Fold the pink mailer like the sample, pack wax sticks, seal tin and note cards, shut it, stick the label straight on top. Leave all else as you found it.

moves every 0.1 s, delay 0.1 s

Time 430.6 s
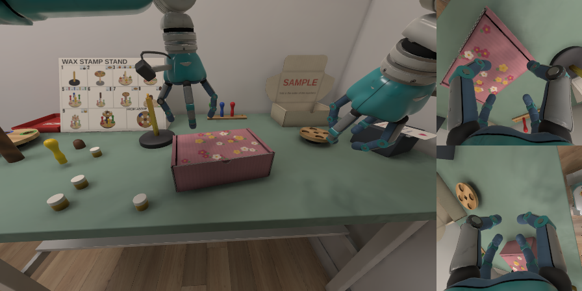C530 R565534319514589544408528471039t500474623i526500623m500526623r474500623e623461280 L483530339503600508401504483079t500546623i547500623m500454624r454500623e420485297 E497530

R524498502500487487500 L492496496498518501500
R524498503501487487500 L491496496498518501500
R524498502501488487500 L491495497499517501500
R525498502501488487500 L491495497499517501500
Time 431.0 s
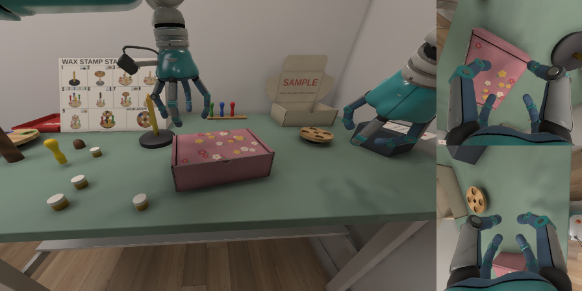C530 R576534320522585547423545455039t500474623i526500623m500526623r474500623e626459275 L479529338503600505401502510079t500546623i547500623m500454624r454500623e417484297 E497530

R525499502500487487500e508494488 L492496496498518501500e494493500
R525499503500487487500 L492496497498518501500e495493500
R524498503501487488500 L491496497498518501500
R524498502501487488500 L491496496498517501500
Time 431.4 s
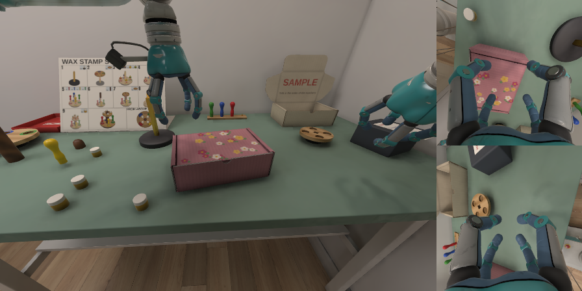C530 R587533321529580552443558442039t500474623i526500623m500526623r474500623e630457270 L475527337502600502407501536079t500546623i547500623m500454624r454500623e414481296 E497530

R525499502500488487500 L493496497499514501500
R524499502500488487500 L495497498500510501500
R524498503501487487500 L498498499500505500500
R525498502501487487500
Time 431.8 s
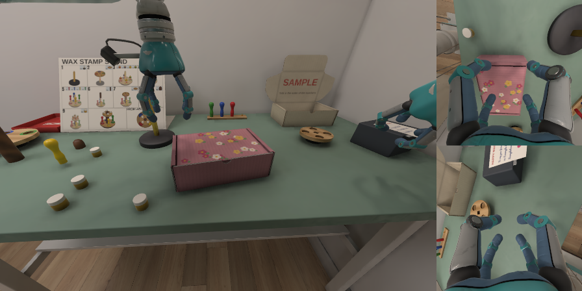C530 R598533323533575558468567433039t500474623i526500623m500526623r474500623e634457263 L472527336500600500415500553079t500546623i547500623m500454624r454500623e412481296 E497530

R525499502501487487500
R525498502501487487500
R525498502500487488500
R524498503500487488500
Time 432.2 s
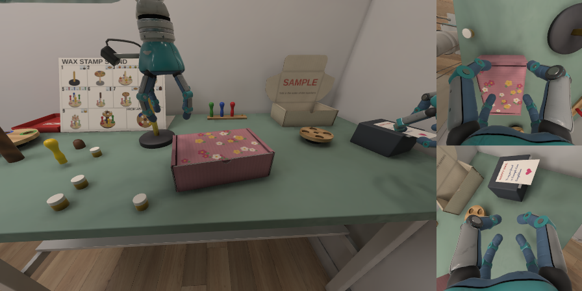C530 R609533324535568565495571429039t500474623i526500623m500526623r474500623e638456255 L472526336501600500415501553079t500546623i547500623m500454624r454500623e411481296 E497530

R524499502501487487500
R525499502501488487500
R525499502501488487500
R523498503501488488500
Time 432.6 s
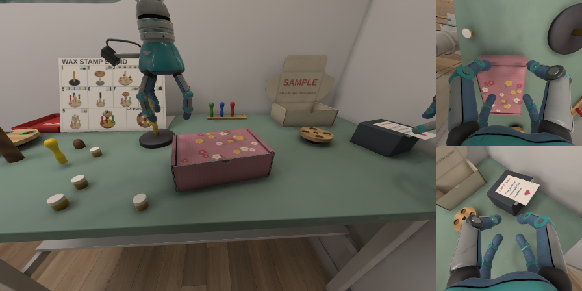C530 R620533325534561572522569431039t500474623i526500623m500526623r474500623e641456246 L472527336501600500415501553079t500546623i547500623m500454624r454500623e412481296 E497530

R514498501500492493500
hold
hold
R500499500
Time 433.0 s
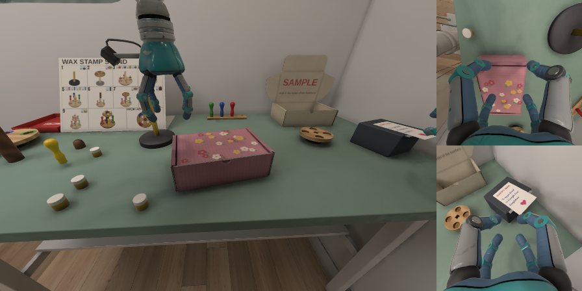C530 R625532326532558575535566434039t500474623i526500623m500526623r474500623e642456242 L472526336501600500415501553079t500546623i547500623m500454624r454500623e412481296 E497530

L500498499
R501499499
R505499499500498498500
R510499500500495495500
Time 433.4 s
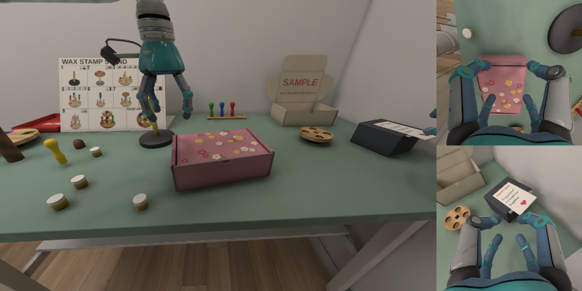C530 R625533326532558575535566434039t500474623i526500623m500526623r474500623e642456242 L472526336501600500415501553079t500546623i547500623m500454624r454500623e412481296 E497530

R517499501501492492500
R523500502501489489500
R525500501500488488500
R525500501500488488500
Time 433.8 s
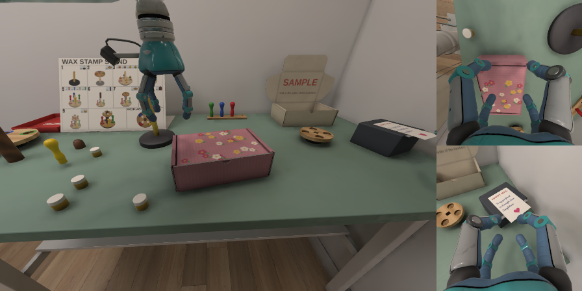C530 R633533327529553579552560440039t500474623i526500623m500526623r474500623e643456238 L472526336501600500415501553079t500546623i547500623m500454624r454500623e411481296 E497530

R525499502501488487500
R524500502501488488500
R522503502500489489500 L500499499
R519508503500491491500
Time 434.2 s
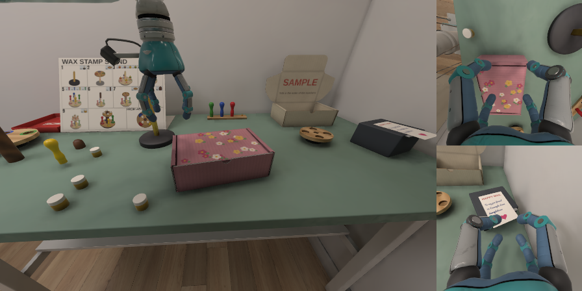C530 R644533328524548584572549451039t500474623i526500623m500526623r474500623e643456234 L472526336501600500415501553079t500546623i547500623m500454624r454500623e411481296 E497530

R511517505500495494500
R503525506500498497500
R499524505e497511525
R499517503
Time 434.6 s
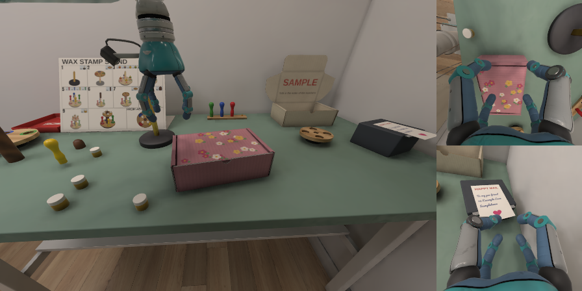C530 R648540330522547585579542456039t500474623i526500623m500526623r474500623e643459239 L472526336501600500415501553079t500546623i547500623m500454624r454500623e411481296 E497530

R499507502
hold
hold
hold
R498499504
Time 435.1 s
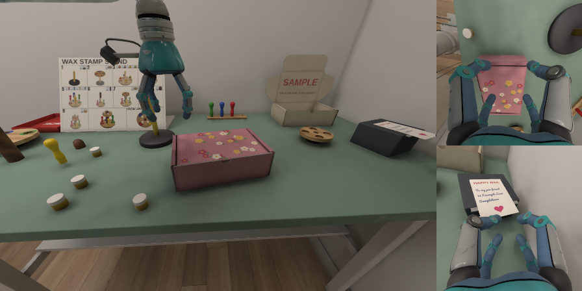C530 R647545331522547586579542456039t500474623i526500623m500526623r474500623e643461244 L472526336501600500415501553079t500546623i547500623m500454624r454500623e411481296 E497530

R496499509
R494499514500499500500
R494500517
R495500516
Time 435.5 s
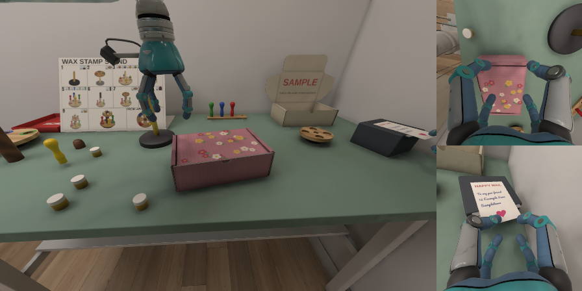C530 R646546335522547586580542457039t500474623i526500623m500526623r474500623e642462247 L472526336501600500415501553079t500546623i547500623m500454624r454500623e411481296 E497530

R495499512
R497498506
hold
hold
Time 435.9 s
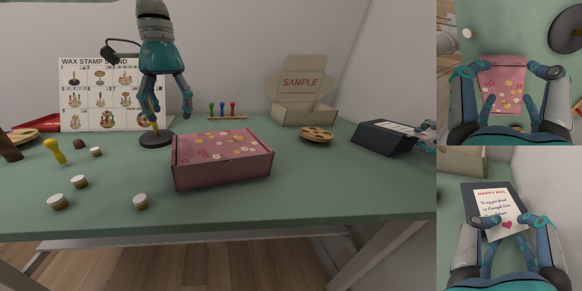C530 R644546340521547586580542457039t500474623i526500623m500526623r474500623e641463251 L472526336501600500415501553079t500546623i547500623m500454624r454500623e411481296 E497530

hold
Rt500504500i495500500m500496500r504500500
hold
Rt500504500m500496500
Rt500504500i495500500m500496500r504500500
Rt500504500i495500500m500496500r504500500
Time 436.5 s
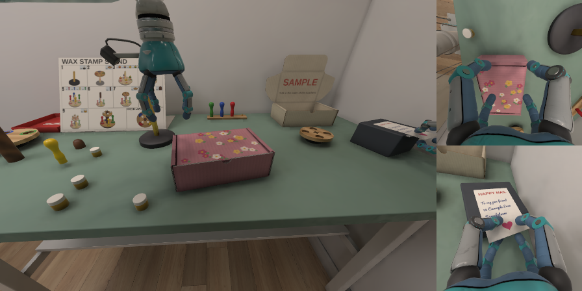C530 R644546340521547586580542457032t500478623i522500623m500523623r477500623e641463251 L472526336501600500415501553079t500546623i547500623m500454624r454500623e411481296 E497530

Rt500504500i495500500m500496500r504500500
Rt500504500i495500500m500495500r504500500
Rt500504500i495500500r504500500
Rt500504500i495500500m500495500r504500500
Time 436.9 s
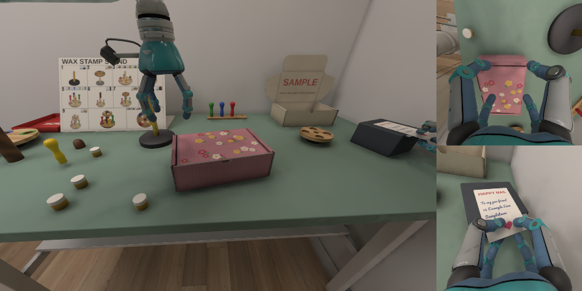C530 R644546340521547586580542457022t500482623i517500623m500518623r482500623e641463251 L472526336501600500415501553079t500546623i547500623m500454624r454500623e411481296 E497530

Rt500504500i495500500m500495500r504500500
Rt500504500i495500500m500495500r504500500
Rt500505500i495500500m500495500r504500500
Rt500505500i494500500m500494500r505500500
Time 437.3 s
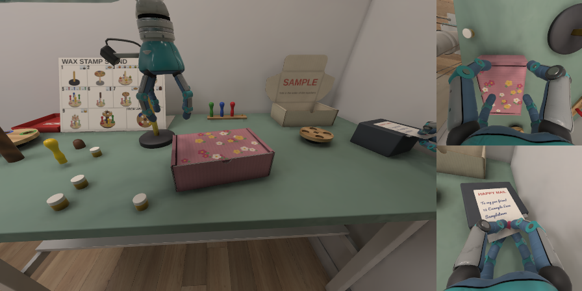C530 R644546340521547586580542457014t500486623i512500623m500514623r486500623e641463251 L472526336501600500415501553079t500546623i547500623m500454624r454500623e411481296 E497530

Rt500506499i494500499m500493499r505500500
Rt500507499i494500500m500492499r505500500
Rt500508498i499500499m500491498r505500500
Rt500509498m500490498r501500500
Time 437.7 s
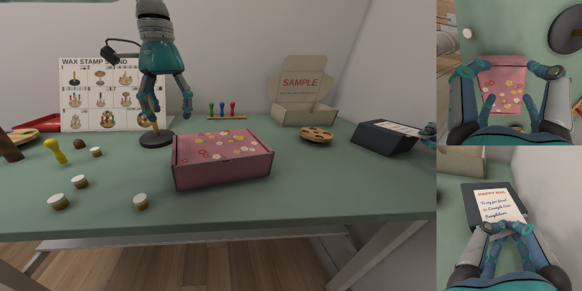C530 R644546340521547586580543457011t500488625i507500624m500513625r491500623e641463251 L472526336501600500415501553079t500546623i547500623m500454624r454500623e412481296 E497530

Rt500507496i493500496m500490495r506500497
Rt500512493i486500493m500482490r513500492
Rt500517489i480500488m500476484r520500487
Ri479500486m500476483r520500486
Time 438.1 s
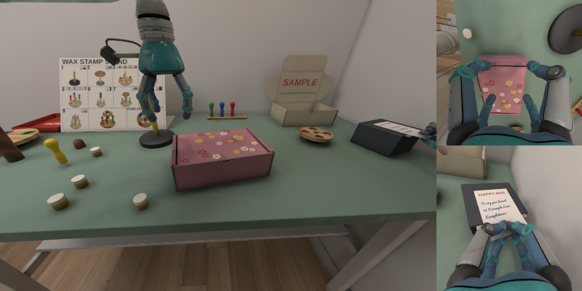C530 R644545340521546586580543457007t500490625i505500623m500511625r492500623e641463251 L472526336501600500415501553079t500546623i547500623m500454624r454500623e412481296 E497530

Rm500476484
Rr519500487
hold
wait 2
R501500498
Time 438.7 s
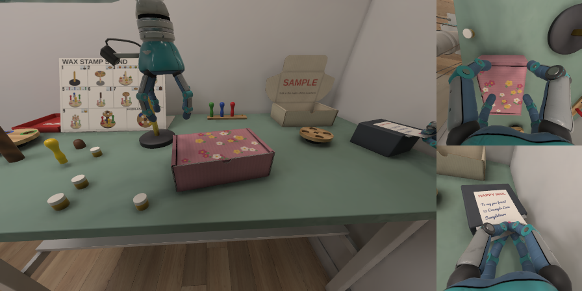C530 R644545340522546586580543457004t500492623i505500623m500510625r493500623e641463251 L472526336501600500415501553079t500546623i547500623m500454624r454500623e412481296 E497530

R502497496
R503492494
R504486490m500478485
R504480489t500511493i482500489m500482488r515500490
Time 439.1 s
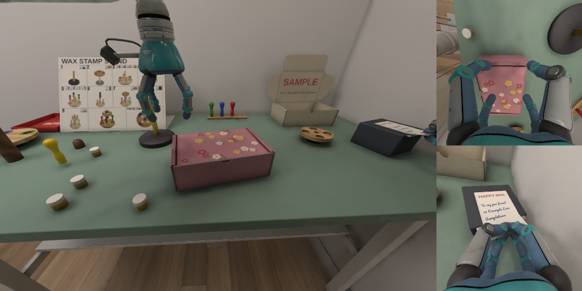C530 R645543339521546586580543457002t500493623i505500623m500508624r493500622e641462249 L472526336501600500415501553079t500546623i547500623m500454624r454500623e411481296 E497530

R503474492t500509494i485500491m500485491r512500492
R503467493
R503462492r512500493
R502464492t500510495
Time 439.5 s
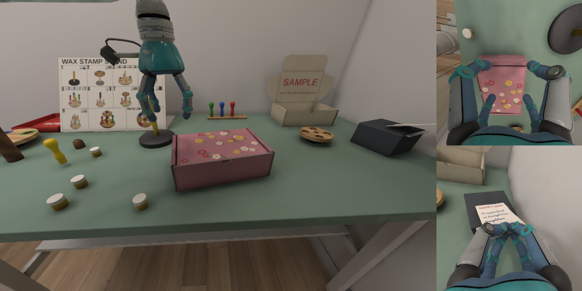C530 R646533336521547586580542457002t500493623i505500623m500508624r493500622e643457239 L472526336501600500415501553079t500546623i547500623m500454624r454500623e411481296 E497530

R502471494
R501482497
Rm500486491
Ri484500490
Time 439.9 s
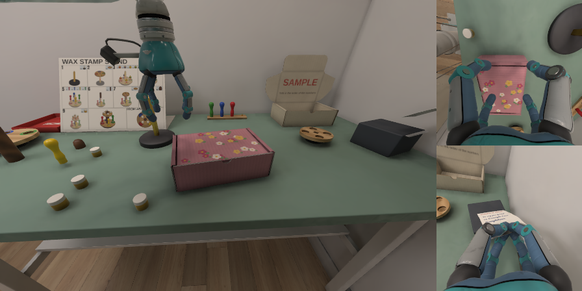C530 R647521333521547586579543457002t500493623i505500623m500508624r493500622e643454229 L472526336501600500415501553079t500546623i547500623m500454624r454500623e411481296 E497530

hold
R498499499m500486492
R490499498
R479498498
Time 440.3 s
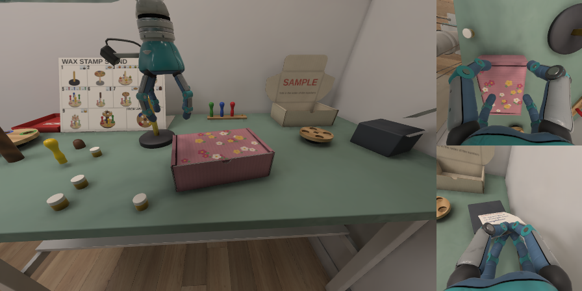C530 R647521333521547586579543457002t500493623i505500623m500508624r493500622e643454229 L472526336501600500415501553079t500546623i547500623m500454624r454500623e411481296 E497530

R466497498499500499500
R456497497498501499500
R451497496498501499500
R450497496498501499500i483499490
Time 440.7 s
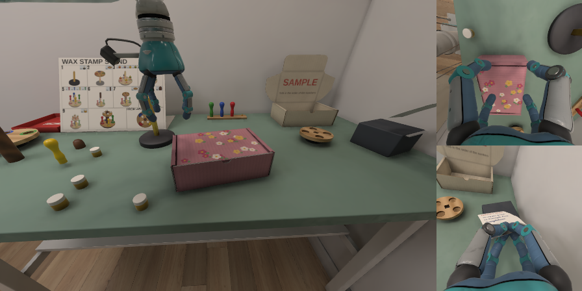C530 R633521333522548585580541456002t500493623i505500623m500508624r493500622e643454232 L472526336501600500415501553079t500546623i547500623m500454624r454500623e411481296 E497530

R451497496498501499500r512499493e494498530
R451497496498501500500i483499489r512499493
R450496497498501500500i483499489r512499493
R451497497498501499500i483499489r512499493
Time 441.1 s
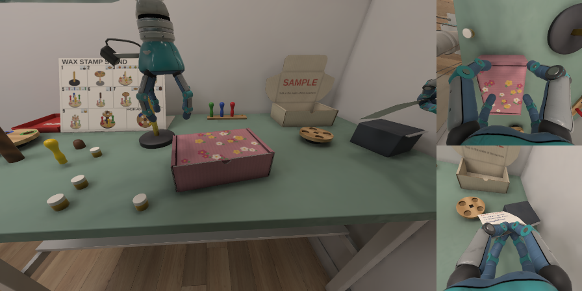C530 R611520332524551583579539453002t500493623i505500623m500508624r493500622e641453245 L472526336501600500415501553079t500546623i547500623m500454624r454500623e411481296 E497530

R451497496498501499500i483499489r512499493
R451497496498501500500i483499489r512499493e473497548
R450497496498501500500i483499489r512499493
R451497496497501499500r512499493
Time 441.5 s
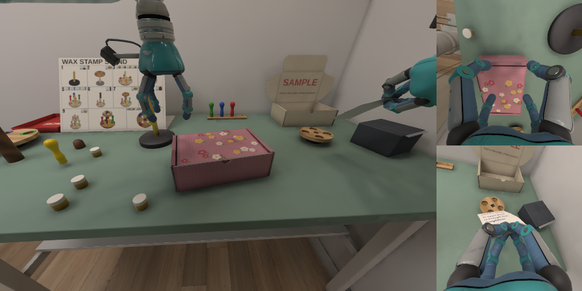C530 R589520331525553581579537451002t500493623i505500623m500508624r493500622e632453264 L472527336501600500415501553079t500546623i547500623m500454624r454500623e411481296 E497530

R451498496r512499493
R451497497498501499500i482499488r512499493
R451497497498501499500i482499488r512499493
R451497497498501500500i482499488m499487492r512499493
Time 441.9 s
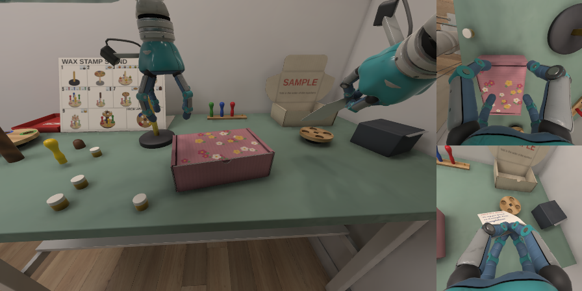C530 R570519330527555579579535449002t500493623i505500623m500508624r493500622e615453284 L472526336501600500415501553079t500546623i547500623m500454624r454500623e411481296 E497530

R451497496498501500500i482499488r512499493
R451497496498501499500i482499488m499487493r512499493
R450497496498501499500i482499488m499487493r512499493
R450497496498500499500i482499488m499487493r512499493
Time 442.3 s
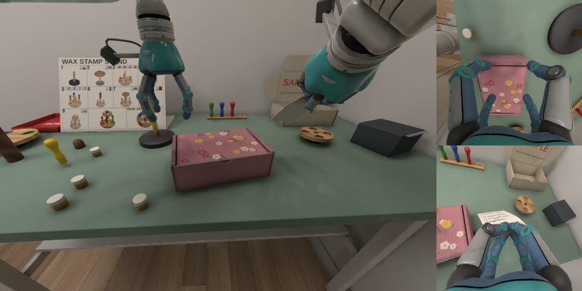C530 R549518329529557577578532447002t500493623i505500623m500508624r493500622e594454297 L472526336501600500415501553079t500546623i547500623m500454624r454500623e411481296 E497530

R451497496498500500500i482499488m499487493r512499493e447496508
R451497496498501500500i482499488m499487493r512499493e447491504
R450497496498501499500i482499488m499487493r512499494e448496501
R451498496498501499500i482499487m499487492r512499493e449496497
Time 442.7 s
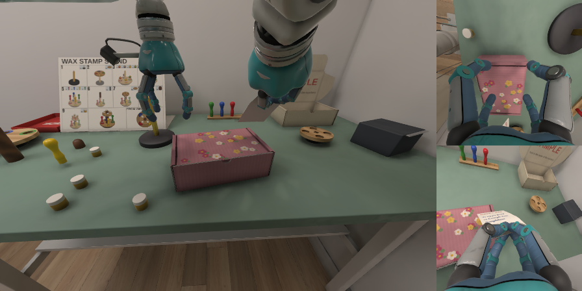C530 R524517328530560574578529444002t500493623i505500623m500508624r493500622e571453301 L472526336501600500415501553079t500546623i547500623m500454624r454500623e411481296 E497530

R456502498498501500500i482499487m499487492r512499493e454497494
R462506501498500500500i482499488m499487493r512499493e462503494
R476512503i482499488m499487493r512499493
R489513505i481499488m499487493r512499493
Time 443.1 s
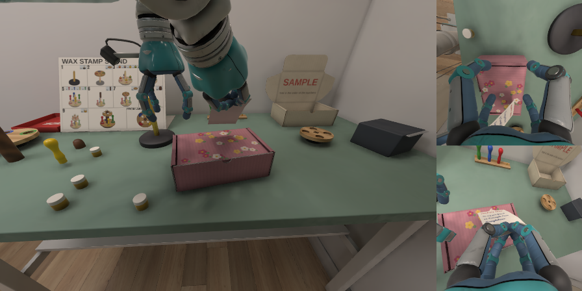C530 R505519328532562572577527442002t500493623i505500623m500508624r493500623e551453300 L472526336501600500415501553079t500546623i547500623m500454624r454500623e412481296 E497530

R497509503i481499488m499487493r512499493
Ri481499487m499487493r512499493
Ri481499487m498487493r512499493
Ri481499487m498487493r512499493
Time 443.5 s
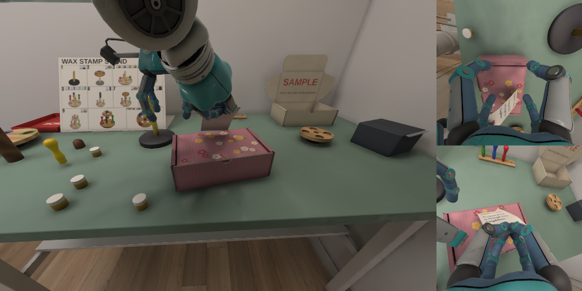C530 R502523330532562572577527442002t500493623i505500623m500508624r493500623e548456300 L472526336501600500415501553079t500546623i547500623m500454624r454500623e411481296 E497530

R500500499i481499487m498487493r512499493 Lt500496500i496500500m500504499r504500500
R498504500501500497500i481499487m498487493r512499493 L500497500t500488500i488500500m500512499r512500500
R497508499501499495500i481499487m498487493r512499493 L500496502500501501500t500488500i488500500m500512500r512500500
R498512497i481499487m498488493r512499493 L500496503t500488500i488500500m500512500r512500500
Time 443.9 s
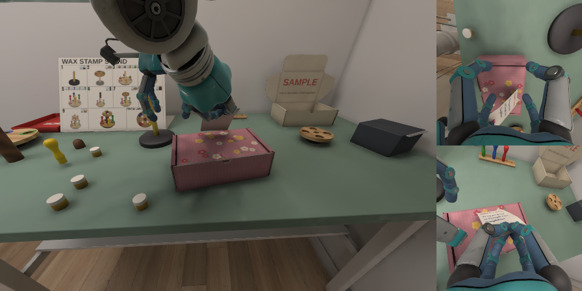C530 R501524330533561572578526443002t500493623i505500623m500508624r493500623e547457299 L472526336501600500415501553070t500542623i543500623m500458623r458500623e411480296 E497530

R500513495500500499500i481499487m498488493r512499493 L502498503t500488500i488500500m500512500r512500500
R501513494i481499487m498488493r512499493 L505500504t500490500i489500500m500511500r511500500
R501513494i481499487m498488493r512499493 L507502504t500495500i496500500m500505500r505500500
R501512494i481499487m498488493r512499493 L508503504t500497500i495500500m500504500r505500500
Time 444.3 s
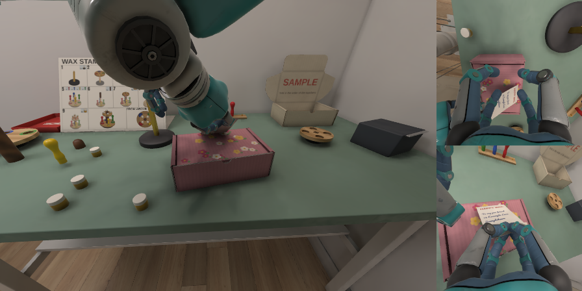C530 R501530329534560572579523443002t500493623i505500623m500508624r493500623e544461299 L473526338500600500416500554041t500526623i529500623m500473623r472500623e414480297 E497530

R501511494i481499487m498488493r512499493 L508503504t500497499i496500499m500504499r505500499
R501510495i481499487m498488493r512499493 L507503505t500492497i489500496m500512496r512500495
R501509495i481499487m498488493r512499493 L507503505t500498499i498500499m500503499r503500499
R501508496i481499487m498488493r512499493 L508503504t500502501i501500501m500498501r498500501
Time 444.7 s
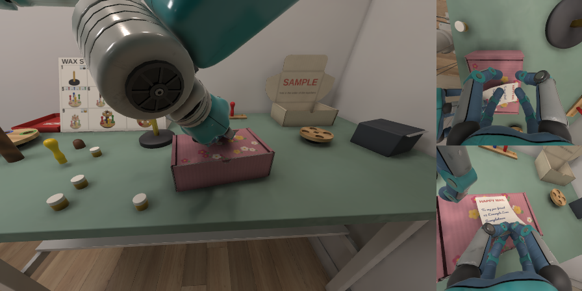C530 R501536327534560572579523443002t500493623i505500623m500508624r493500623e543465299 L477528340500600500416500554029t500521622i522500622m500479622r479500622e418480297 E497530

R501506496i481499487m498488494r512499493 L508503504
Ri481499487m498488494r512499493 L507503503
Ri481499487m498488493r512499493 L505502502
R500499499i481499487m498488493r512499493 L503500501
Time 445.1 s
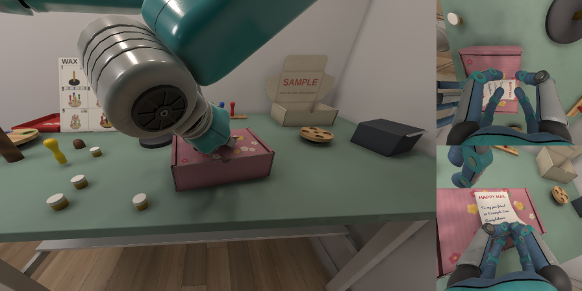C530 R502539325534560572579523443002t500493623i505500623m500508624r493500623e542467299 L479529342500600500416500554032t500523623i523500622m500478623r478500623e423481298 E497530

Ri481499487m498488493r512499493 Lr499500500
Ri481499487m498488493r512499493
Ri481499487m498488493r512499493
Ri481499487m498488493r512499493 L501500499
Ri481499487m498488493r512499493 L510504501
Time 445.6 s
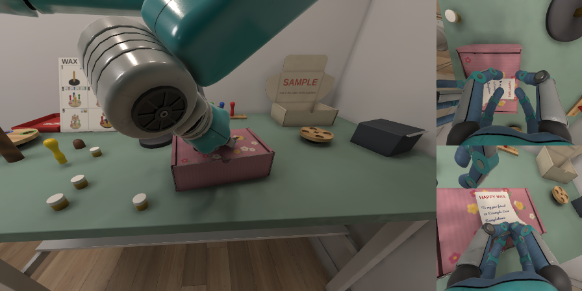C530 R502539325534560572579523443002t500493623i505500623m500508624r493500623e542467299 L481530343500600500416500554033t500523623i523500623m500477623r477500623e424481298 E497530

Ri481499487m498488493r512499493 L520509503
R499499500i481499487m498488493r511499493 L529514504
R498499500500499500500i481499487m498488493r512499493 L532518504
Ri481499487m498488493r511499493 L527519502
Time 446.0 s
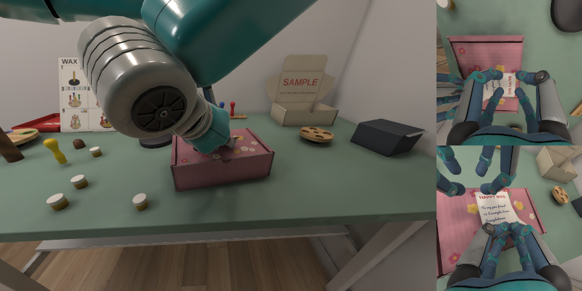C530 R501539326534560572579523443002t500493623i505500623m500508624r493500623e542467299 L488534344500600500416500554033t500523623i523500623m500477623r477500623e432483298 E497530

Ri481499487m498488493r511499493 L519517500501499500500
Ri481499487m498488493r511499493 L511513499
Ri481499487m497488494r512499494 L507509499
Ri481499487m497488494r512499494 L504504499
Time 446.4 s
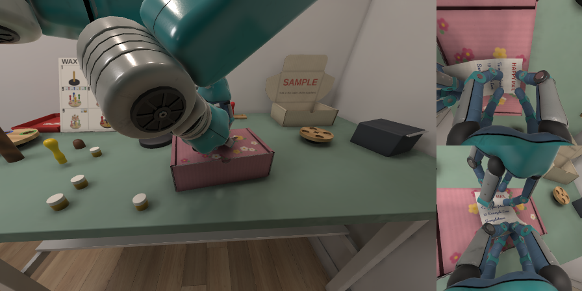C530 R501539326534560572579523444002t500493623i504500623m500508624r493500622e542467299 L497542345500600500415500553033t500523623i523500623m500477623r477500623e443486296 E497530

Ri481499487m497488494r512499494
Ri481499487m497488493r512499493 L500499499
Ri481499487m497488493r512499493
Ri481499487m497488493r512499493 L500499499
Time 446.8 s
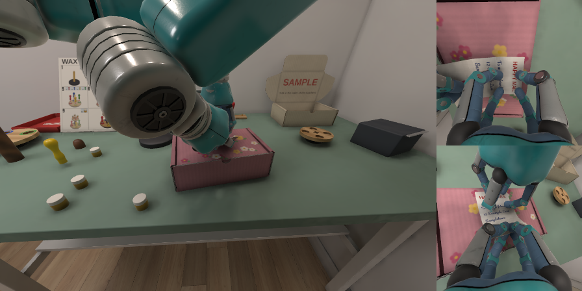C530 R501539326534560572579523444002t500493623i504500623m500509624r493500623e542467299 L498544345500600500415500553033t500523623i523500623m500477623r477500623e445487296 E497530

Ri481499487m497488493r512499493 L500502499
Ri481499487m497488493r512498493 L500504499
Ri481499487m497488493r512498493 L500507499
Ri481499487m497488493r512498493 L500508499
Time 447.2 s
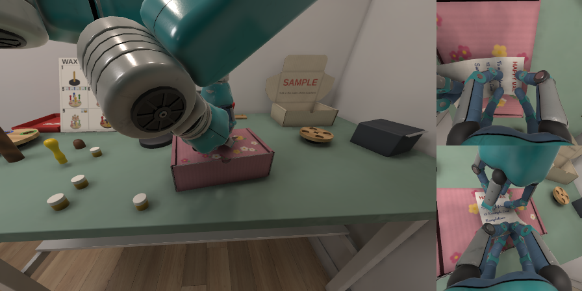C530 R501539326534560573579523444002t500493623i505500623m500508624r493500623e542467300 L498544345500600501415499553032t500523623i523500623m500477623r477500623e445487296 E497530

Ri481499487m497488493r512498493 L500508498t500501501r499500501
Rt500511493i479499485m497486492r513498492 L500509498
Rt500510494i481499487m497488493r512498493 Li501500501m500499501
Ri481499487m497488493r512498493 L500510498
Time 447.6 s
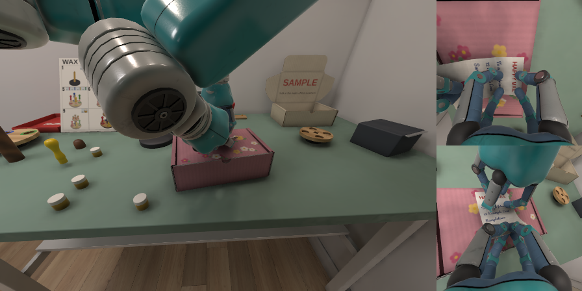C530 R501539326534560573579523444002t500493623i504500623m500508624r493500623e542467300 L498544345500600501415499553032t500522622i523500623m500478623r477500622e445487296 E497530

Rt500511493i479499485m497486492r513498492 Lt500502502m500498501r499500502
Rt500512493i478499484m497484491r515498491
Rt500514492i476499482m497482490r517498489
Ri476499482m497482490r517498489 Li501500501r498500502
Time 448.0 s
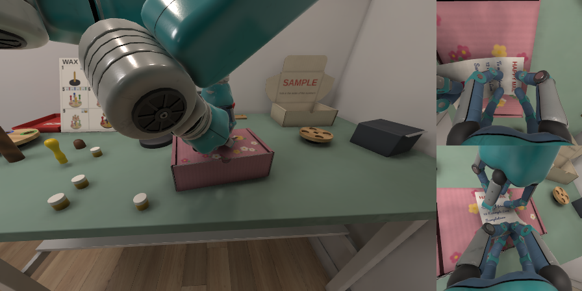C530 R501539326534560573579523444002t500493623i504500623m500508624r493500623e542467300 L498544345500600502415499553032t500522623i523500623m500478623r477500623e445487296 E497530

Rt500510494i481499487m498487493r513499492
Rt500503498i493500496m499496498r505500498
Rt500499500i501500500m500501500r499500500 Li502500501m500498501
Rt500498500i502500500m500503500r498500500 Lt500503501
Rt500497499i503500499m500504499r497500499 Lm500497501r497500501
